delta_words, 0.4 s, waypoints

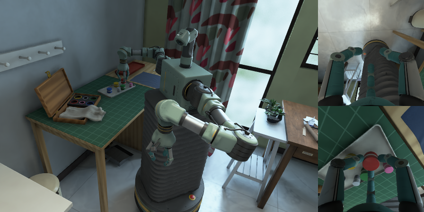R -242 756 1670, 0 100 0, 98 0 -19, 39, tips 0 -28 146, 23 14 147, -24 13 147. L 65 642 653, 0 100 0, -100 0 -5, 48, tips 0 32 146, 28 -16 147, -28 -16 147. Base. Camera 817, 4 51 86, 100 -8 0

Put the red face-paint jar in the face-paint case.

R left 64 up 36 near 79 cw 8 close 18t500517493i479488489m520488490 L right 0 tipaway 0 open 1t500500500i500500500m500500500 B500500500
